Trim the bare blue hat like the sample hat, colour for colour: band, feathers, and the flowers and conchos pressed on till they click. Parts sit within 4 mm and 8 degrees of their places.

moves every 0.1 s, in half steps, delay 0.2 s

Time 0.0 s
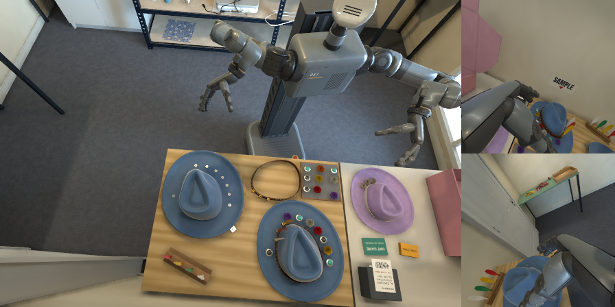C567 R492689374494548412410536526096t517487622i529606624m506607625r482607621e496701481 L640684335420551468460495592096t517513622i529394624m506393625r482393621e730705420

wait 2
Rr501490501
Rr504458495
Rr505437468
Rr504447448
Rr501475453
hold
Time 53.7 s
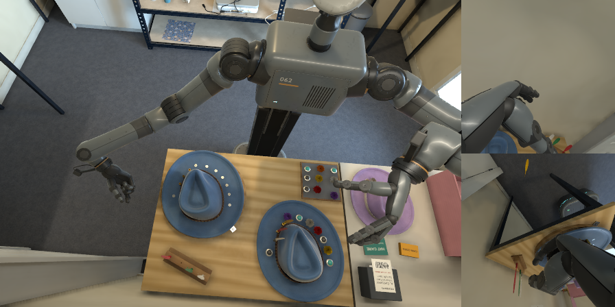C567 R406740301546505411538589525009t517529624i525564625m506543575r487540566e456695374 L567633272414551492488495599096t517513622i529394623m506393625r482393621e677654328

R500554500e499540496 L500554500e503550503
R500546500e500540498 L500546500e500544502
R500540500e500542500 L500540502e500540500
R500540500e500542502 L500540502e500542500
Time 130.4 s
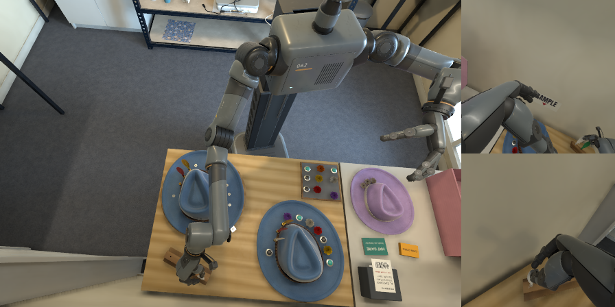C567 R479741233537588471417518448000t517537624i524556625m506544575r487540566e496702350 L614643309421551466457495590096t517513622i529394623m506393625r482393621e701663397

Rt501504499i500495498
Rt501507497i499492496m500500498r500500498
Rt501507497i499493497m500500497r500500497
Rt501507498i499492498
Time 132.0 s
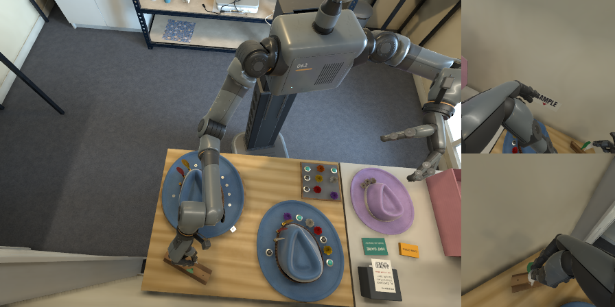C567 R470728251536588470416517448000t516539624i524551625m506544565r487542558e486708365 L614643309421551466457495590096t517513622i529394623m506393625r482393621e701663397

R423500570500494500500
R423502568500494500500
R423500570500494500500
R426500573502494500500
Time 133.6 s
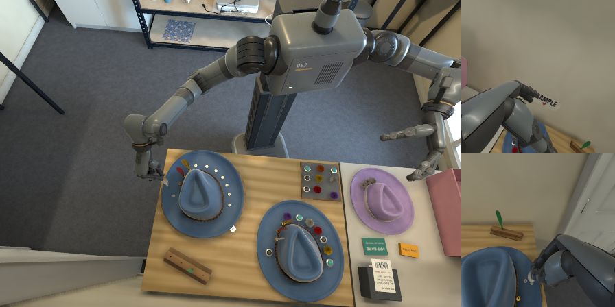C567 R440728321545589489447517417000t516539624i524551625m506545565r487542558e475709419 L614643310421551466457495590096t517513622i529394623m506393625r482393621e701663397

R522500507t503508497
hold
hold
hold
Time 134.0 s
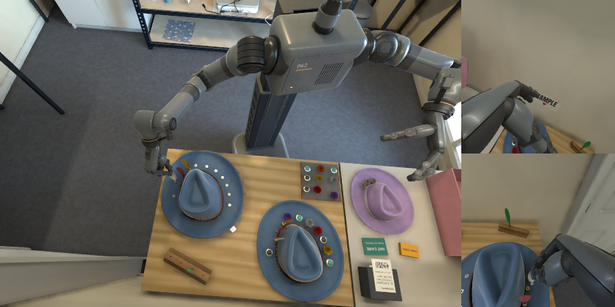C567 R447727325546588490449517416000t516539624i524551625m506545565r487542558e479711424 L614643309421551466457495590096t517513622i529394623m506393625r482393621e701663397

R505504497502500498500
R512508497503500497500
R512508497505500497500
R508508498
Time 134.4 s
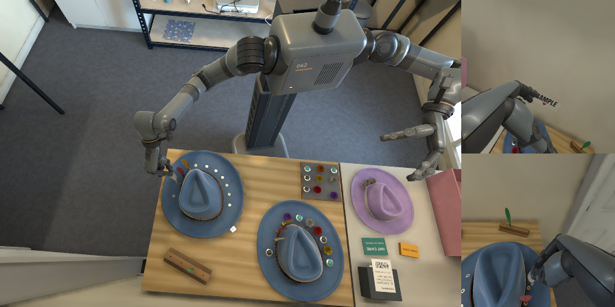C567 R447728325547588491449519416000t516539624i524551625m506545565r487542558e479711424 L614643309421551465457495590096t517513622i529394623m506393625r482393621e701663397

R503508497
R502510498
R500512498
R500514498
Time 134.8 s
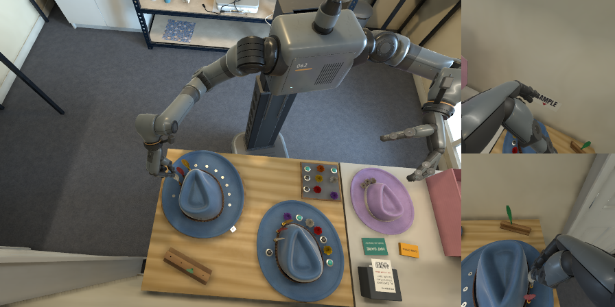C567 R449730324548587493449521416000t516539624i524551625m506545565r487542558e479711423 L614643309421551465457495590096t517513622i529394623m506393625r482393621e701663397

R500518500
R500522502
R500524502
R500522502
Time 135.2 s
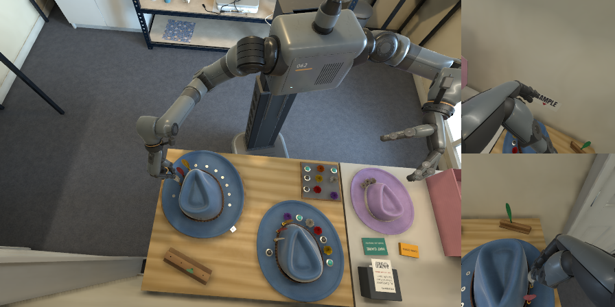C567 R449734324548587493449521416000t516539624i524551625m506545565r487542558e480712424 L614643309421551466457495590096t517513622i529394623m506393625r482393621e701663397

hold
R500502500
hold
hold
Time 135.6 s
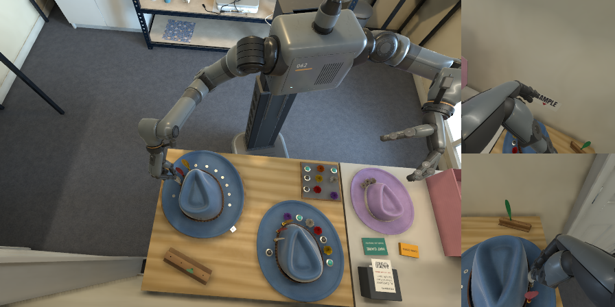C567 R449737324548587493449521416000t516539624i524551625m506545565r487542558e481712424 L614643309421551466457495590096t517513622i529394623m506393625r482393621e701663397

R500500500i500495498
Rt501504499i500498499
Rt500499500i500501500
hold
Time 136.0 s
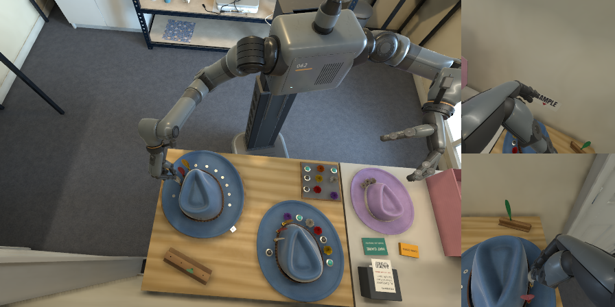C567 R449737324548587493449521416000t516539624i524550625m506545565r487542558e481712424 L614643309421551466457495590096t517513622i529394623m506393625r482393621e701663397

Rt500499500i500503501
Rt501499500i501504501
Rt501498500i501506501
Rt501493499i501513499m500499504r500499503
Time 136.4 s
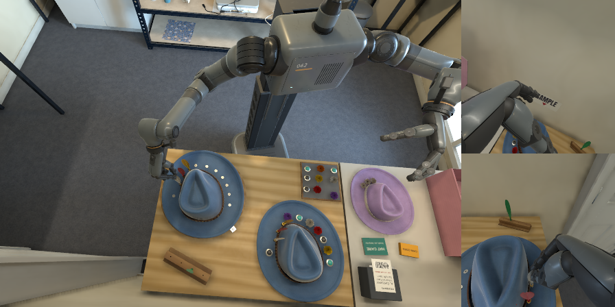C567 R449737324548587493449521416000t515536624i524551625m506545565r487542558e481712424 L614643309421551466457495590096t517513622i529394623m506393625r482393621e701663397

Rt501492499i501514498m500500506r500499505
Rt501496500i501508499m500500506r500499506
Rt500501500i500502500m500500505r500499505
R496484501i500498501m500500504r500500504
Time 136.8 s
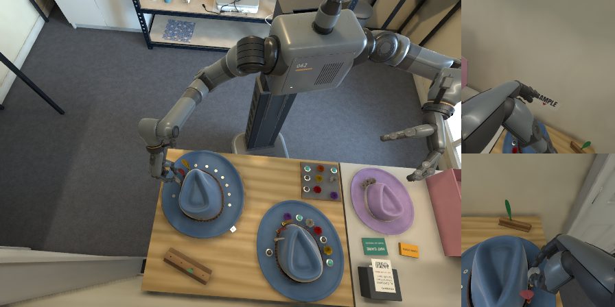C567 R449737324548587493449521416007t517529623i525563624m506544571r487541563e481713424 L614643309421551466457495590096t517513622i529394623m506393625r482393621e701663397

R486462501
R478444501t500501500r500500501
R472434502t500499500i500501500
R481436514502496500500t500493500i500507500
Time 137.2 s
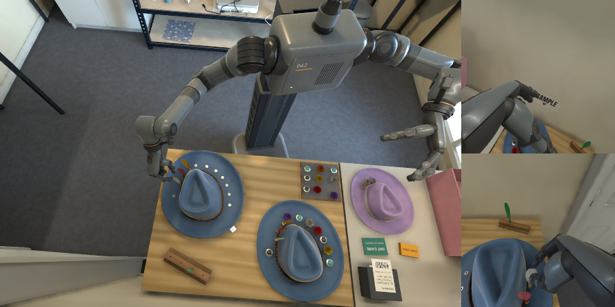C567 R446730324548588493449521416004t517532623i525561625m506544574r487541566e478711423 L614643309421551465457495590096t517513622i529394623m506393625r482393621e701663397

R499448533502488500500t500488500i501512500
R525458548500482500500t500483500i501516500
R551466556500480498500i501512500
R556474549500482498500
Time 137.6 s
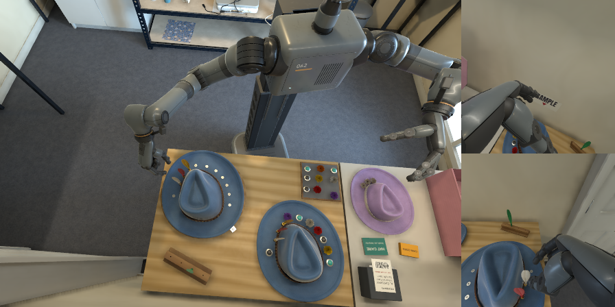C567 R446718331548588497456521413020t517521624i526572625m506544575r487540566e475707425 L614643309421551466457495590096t517513622i529394623m506393625r482393621e701663397

R542484534500488500500
R522492518502492500500i500501500
R507498505
hold
